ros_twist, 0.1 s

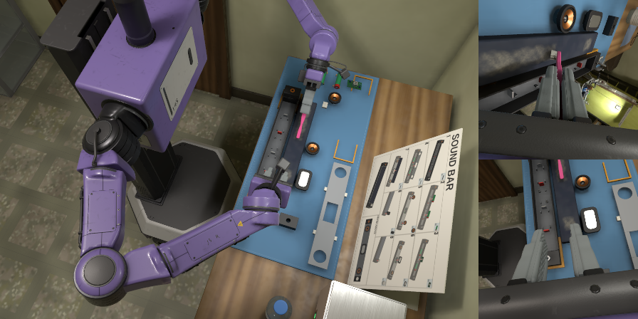R 426 -130 195, 0 72 -69, 100 0 0, 30. L 442 155 96, 1 -77 -64, 0 -64 77, 7. Base. Camera 486 -544 1160, -16 40 -90, 95 32 -2

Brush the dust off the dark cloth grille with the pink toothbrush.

right_twist: {linear: {x: 0.000, y: 0.000, z: 0.000}, angular: {x: 0.00, y: 0.00, z: 0.00}}
right_gripper: {position: 0.030}
left_twist: {linear: {x: -0.002, y: 0.260, z: -0.005}, angular: {x: 0.00, y: 0.00, z: 0.00}}
left_gripper: {position: 0.000}
cmd_vel: {linear: {x: 0.000, y: 0.000}, angular: {z: 0.00}}
